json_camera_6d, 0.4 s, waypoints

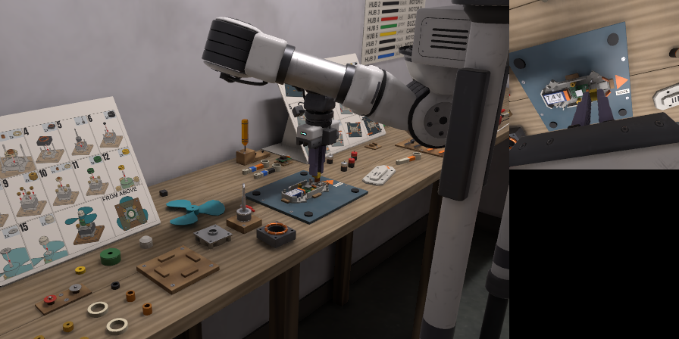R 155 0 1228, 0 93 36, 70 -26 66, 13. Base. Camera 504, 0 -93 -36
{"arm": {"position": [0.155, 0.000, 1.228], "rotation": [-0.710, -0.255, 0.656, 0.704, -0.259, 0.661], "gripper": 0.013}, "base": [0.000, 0.000, 0.000]}

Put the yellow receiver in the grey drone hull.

{"arm": {"position": [0.155, 0.005, 1.229], "rotation": [-0.711, -0.256, 0.655, 0.704, -0.262, 0.661], "gripper": 0.009}, "base": [0.000, 0.000, 0.000]}
